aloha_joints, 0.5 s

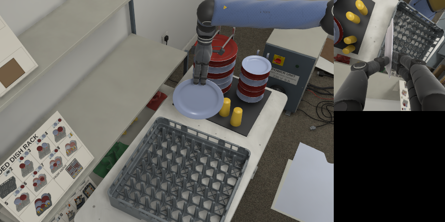R joints 124 28 -134 75 -70 46 2, 901 -290 1166, -10 16 -98, -64 75 19, 0, tips 0 -10 175, 15 10 179, -15 10 178. Torso joints 720. Base. Camera 168 545 2219, 50 -43 -75, -67 -74 -1
[2.169, 0.488, -2.343, 1.308, -1.218, 0.801, 0.035, 0.00, 0.000, -0.010, 0.175, 0.015, 0.010, 0.179, -0.015, 0.010, 0.178, 0.720, 0.000, 0.000, 0.000]

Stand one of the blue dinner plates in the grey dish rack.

[2.135, 0.310, -2.353, 1.327, -1.179, 0.724, -0.321, 0.00, 0.000, 0.011, 0.165, 0.015, -0.013, 0.167, -0.015, -0.013, 0.167, 0.719, 0.000, 0.000, 0.000]
